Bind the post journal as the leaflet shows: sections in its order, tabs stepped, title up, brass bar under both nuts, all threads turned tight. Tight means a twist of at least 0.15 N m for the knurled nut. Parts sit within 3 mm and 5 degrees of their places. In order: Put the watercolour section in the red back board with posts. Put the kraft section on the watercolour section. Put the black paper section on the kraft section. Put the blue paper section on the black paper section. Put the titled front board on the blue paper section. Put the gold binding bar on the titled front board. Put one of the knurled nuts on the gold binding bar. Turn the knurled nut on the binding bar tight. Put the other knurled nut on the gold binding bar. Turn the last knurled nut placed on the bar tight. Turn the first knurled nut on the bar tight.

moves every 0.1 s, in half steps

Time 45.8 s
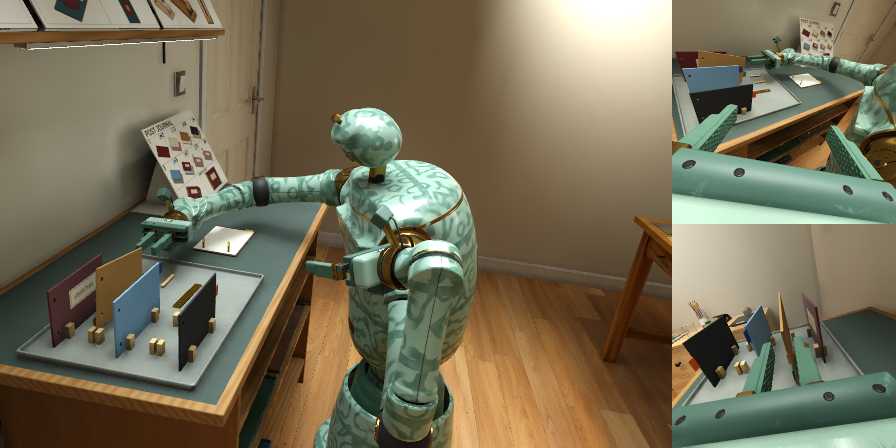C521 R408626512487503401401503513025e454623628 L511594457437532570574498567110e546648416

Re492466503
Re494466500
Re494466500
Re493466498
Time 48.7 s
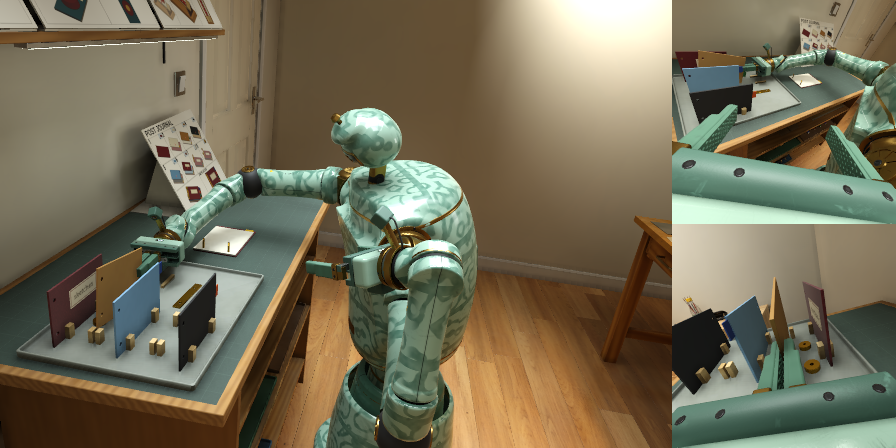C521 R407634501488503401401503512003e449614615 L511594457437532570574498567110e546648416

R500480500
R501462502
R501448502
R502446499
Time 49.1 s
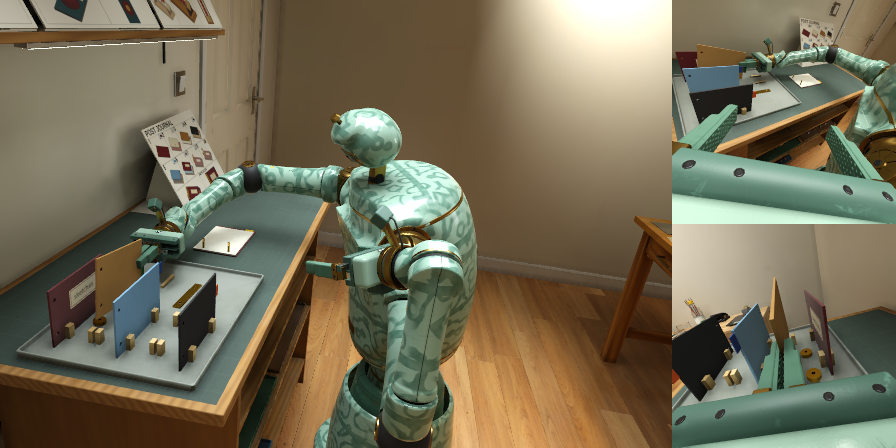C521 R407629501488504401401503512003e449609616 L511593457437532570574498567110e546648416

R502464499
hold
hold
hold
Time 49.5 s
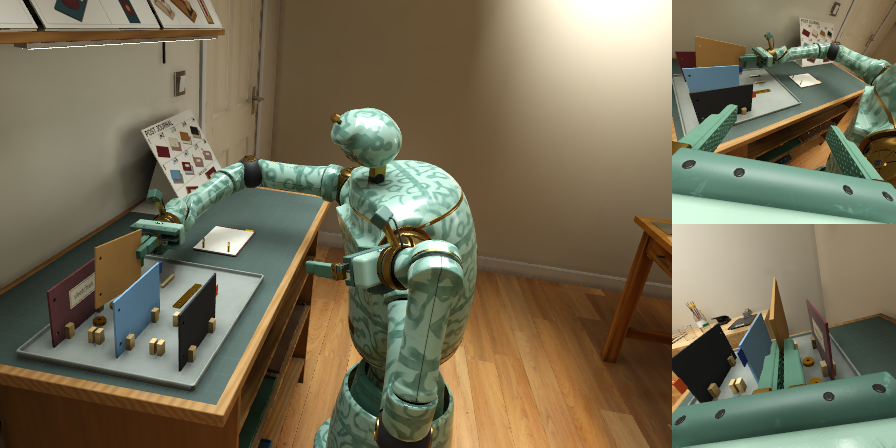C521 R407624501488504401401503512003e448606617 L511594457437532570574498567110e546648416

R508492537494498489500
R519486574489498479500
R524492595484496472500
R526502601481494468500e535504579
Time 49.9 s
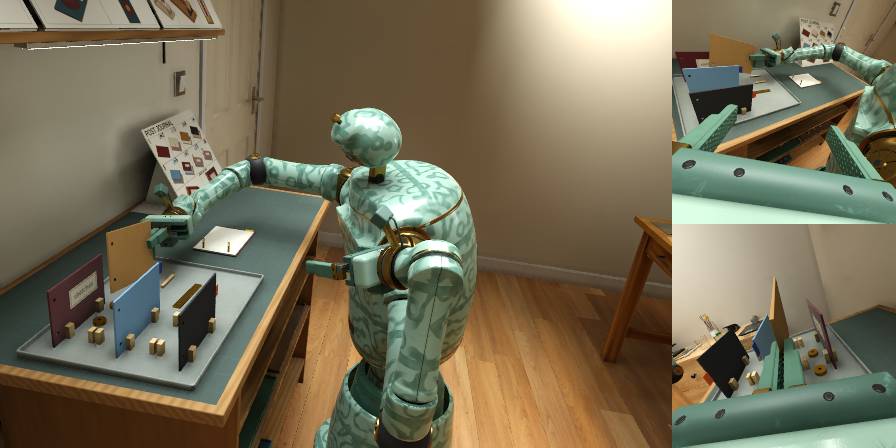C521 R409622511489500401402514511003e452607629 L511593457437532570574498567110e546648416

R524504604482494466500
R525502606486496465500
R525502606490496465500
R523500606492496465500
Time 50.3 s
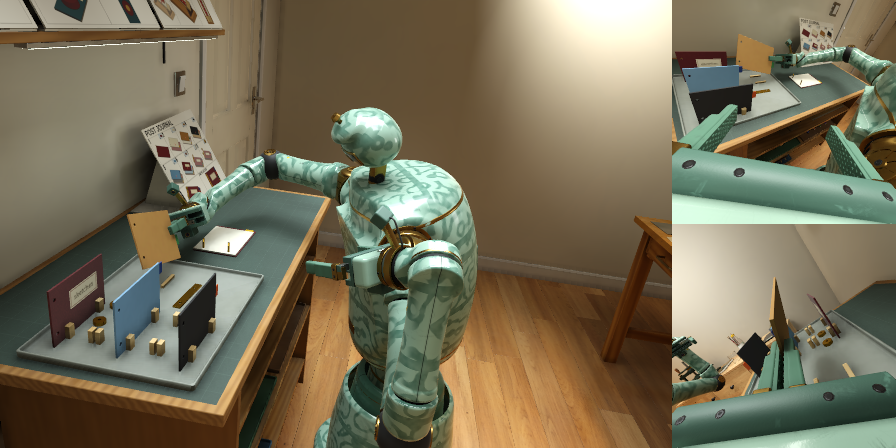C521 R415623537490491401410543505003e462606646 L511594457437532570574498567110e546648417

R521500605496496463500e555476564
R521502607500496462500e555474555
R521504607502494461500
R521506605504494463500
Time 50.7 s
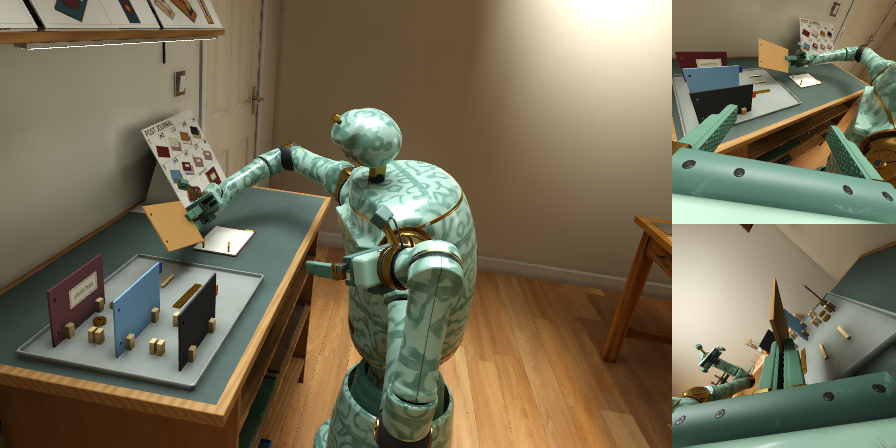C521 R419624560490493401425566503003e475602659 L511593457437532570574498567110e546648416

R521508600507496464500
R524510595507496464500e565510542
R526510588509496463500e558514533
R523510581511494465500e551510525
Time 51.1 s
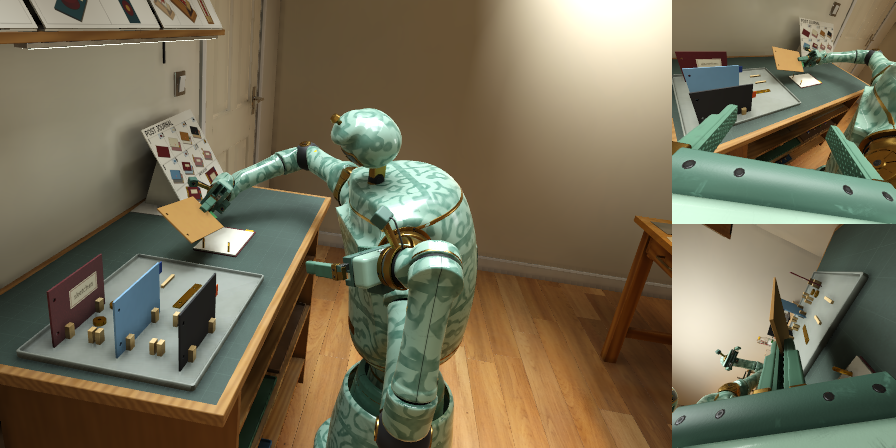C521 R423626580492502400446584506003e488603668 L511594457437532570574498567110e546648416

R525506574513494464500
R527508567513494464500
R527508563513496464500
R528508558513496464500
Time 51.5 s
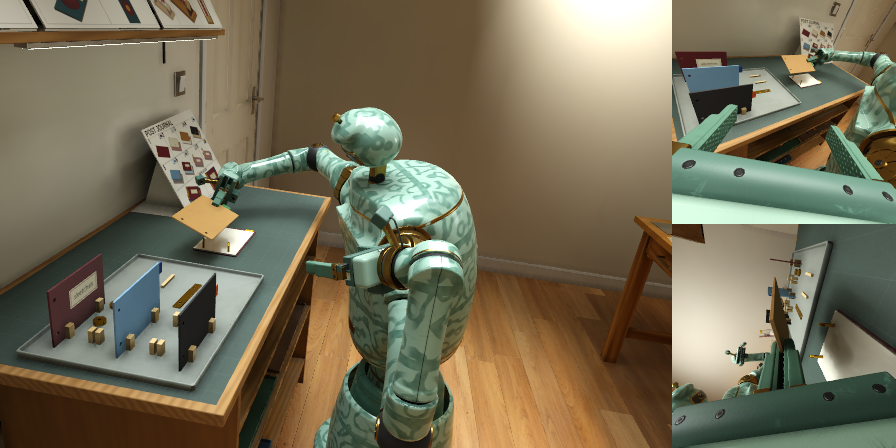C521 R429628595497513401469594513003e497605672 L511594457437532570574498567110e546648417

R529508556511494465500
R529510549511494465500
R525518544511496465500
R522522535510496467500
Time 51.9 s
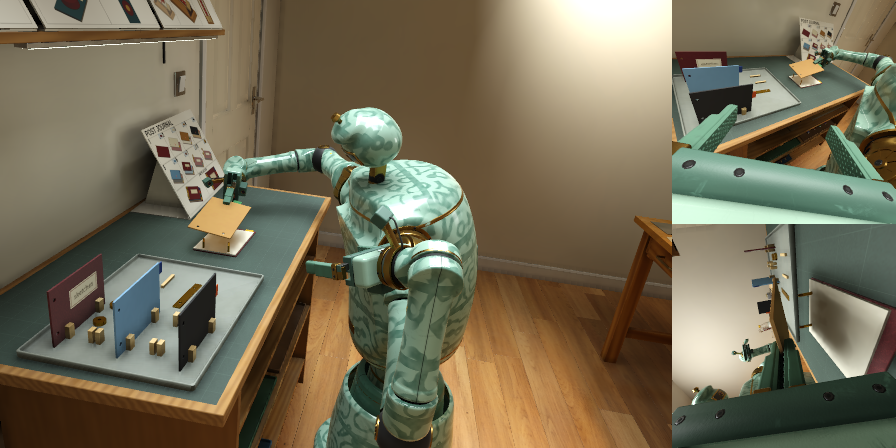C521 R434631606505522403494597521003e501606673 L511593457437532570574498567110e546648417

R513514521506498479500
R504504507
hold
hold
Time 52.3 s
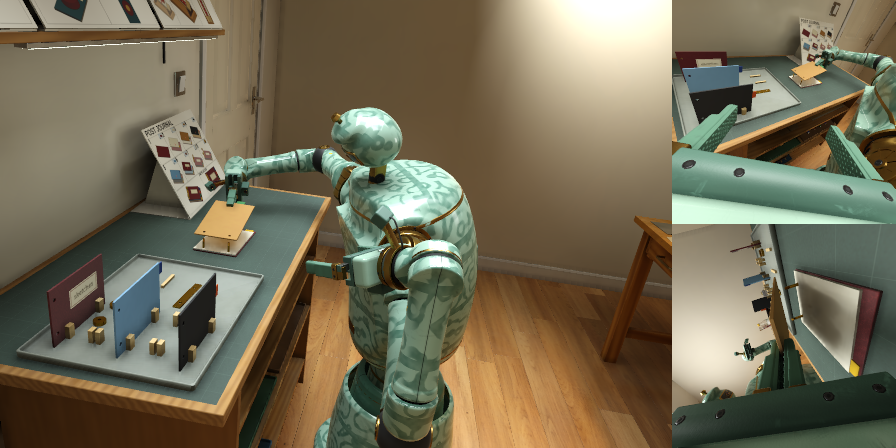C521 R436633609508524403502597524003e502606673 L511593457437532570574498567110e546648417

R502502499
R502506499
R504510499500502500500
R504510499
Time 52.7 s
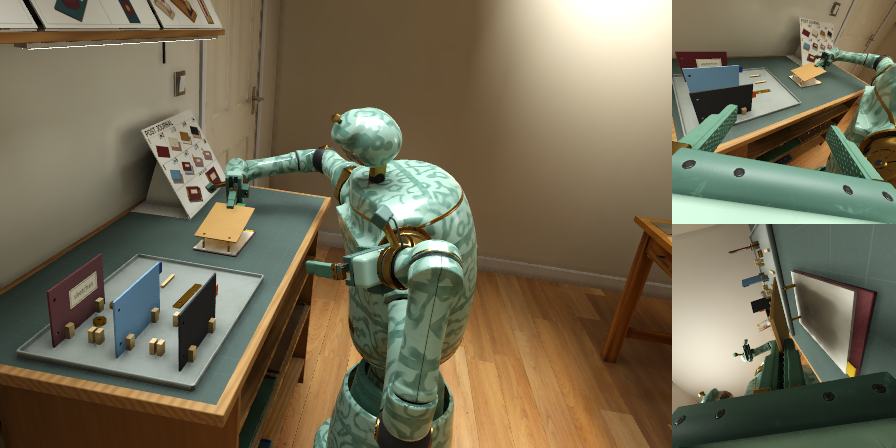C521 R436634609507524403503597524003e502606674 L511594457437532570574498567110e546648417

R504510499
R502510499
R499510498
R499508496
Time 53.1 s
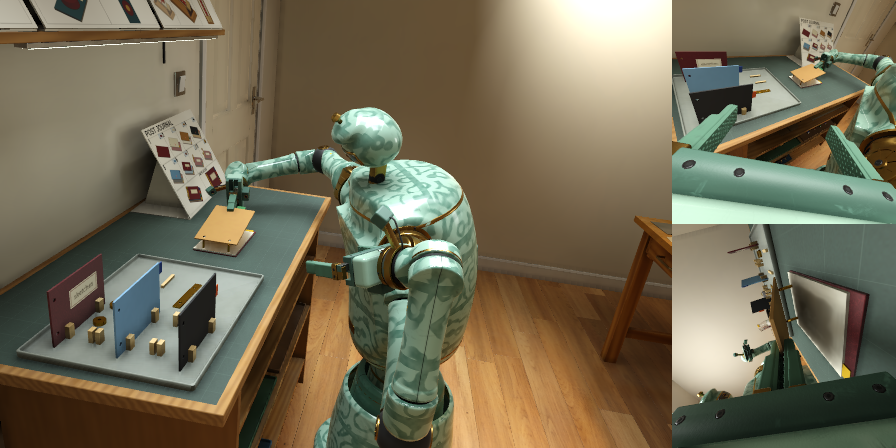C521 R436636608507523403503597523003e501606673 L511593457436532570574498567110e546648417

R501508496
R500506494
R500502494
R501502497
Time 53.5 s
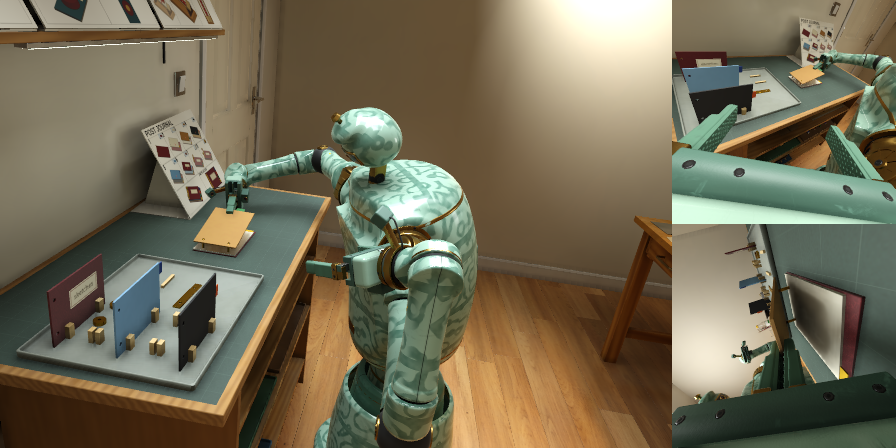C521 R436638607507524403503597524003e501606673 L511593457437532570574498567110e546648417

R501506502
R501508504
R501510502
R501512502
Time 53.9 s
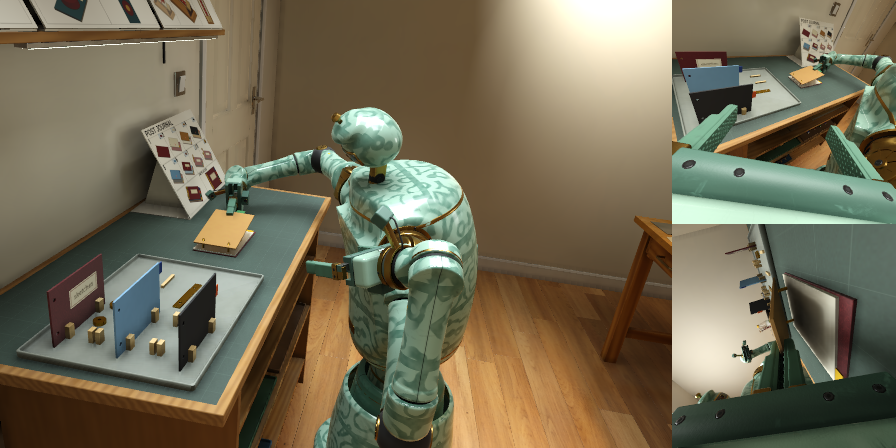C521 R436639607507522403503597522003e500606673 L511593457436532570574498567110e546648417

R501510502
R502508499
hold
R500500500
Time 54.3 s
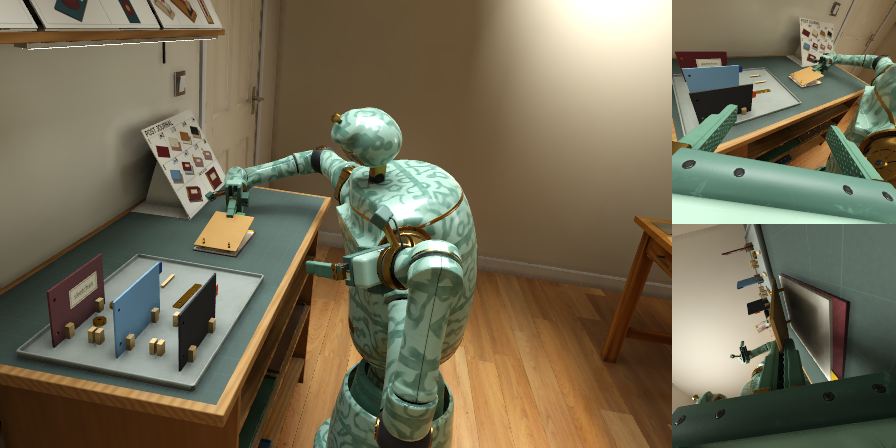C521 R436641607507524403503597524003e500606673 L511594457437532570574498567110e546648417

hold
R501498502500500500527
hold
hold
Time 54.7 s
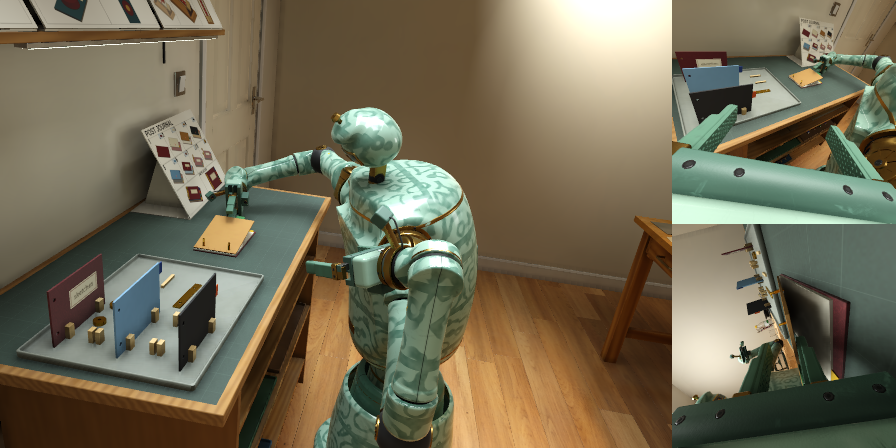C521 R436641608507524403503597524030e500606673 L511593457437532570574498567110e546648417

hold
R503500509
R505498528
R508492542
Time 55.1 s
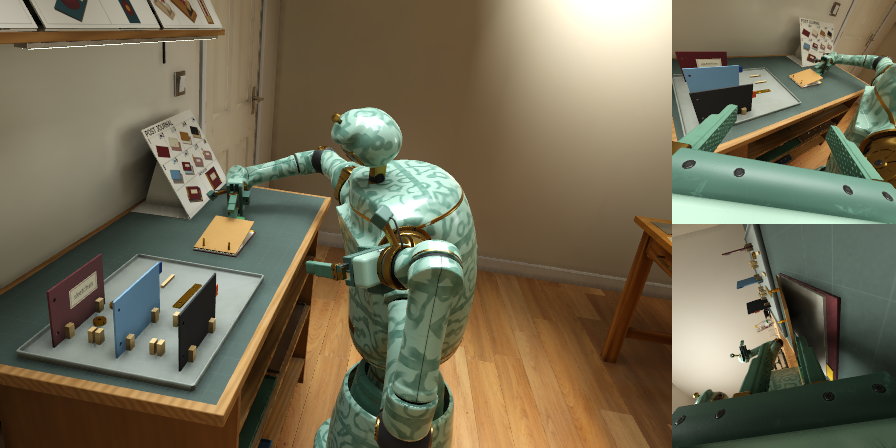C521 R437640612507524403503597524030e501606673 L511594457437532570574498567110e546648417

R509482546
R505480534
R503490516
hold
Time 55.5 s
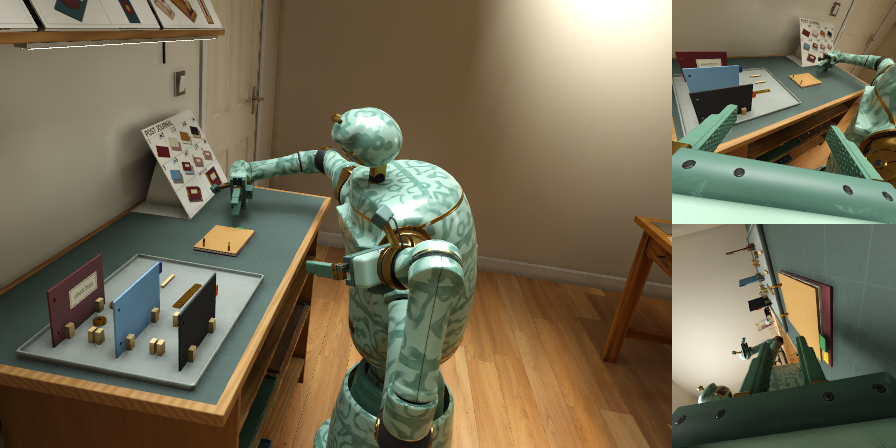C521 R438638617507524403503597524030e504607674 L511594457437532570574498567110e546648417

hold
hold
R509474484499500509495
R520450466500502519500
R531450443501502529500
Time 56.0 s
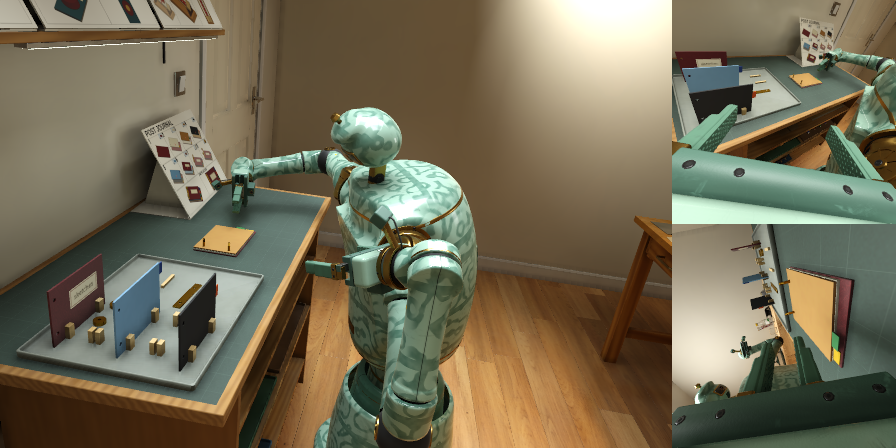C521 R440633614505524403496597524025e508607675 L511594457437532570574498567110e546648417

R540462425501500535500e546518506
R538472413502500537500e539520504
R535478408502500537500e524514502
R529482404499500536500e506506500
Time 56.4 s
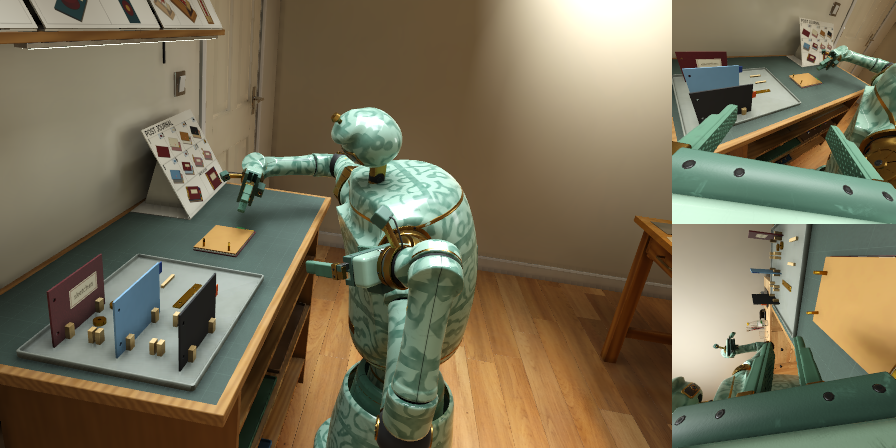C521 R448626596498526403470592525025e516611676 L511593457437532570574498567110e546648416

R524486401499500536500
R516488397500500538500
R510488393500500538500
R506490392499500536500
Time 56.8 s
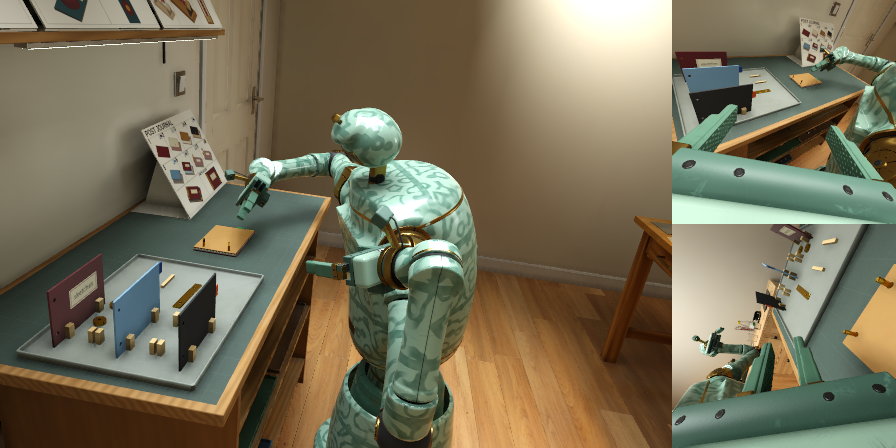C521 R452623573492525403446580525025e509608675 L511593457436532570574498567110e546648416

R502492392500498538500
R502494392498498539500
R502496392498498537500
R502498392498498537500
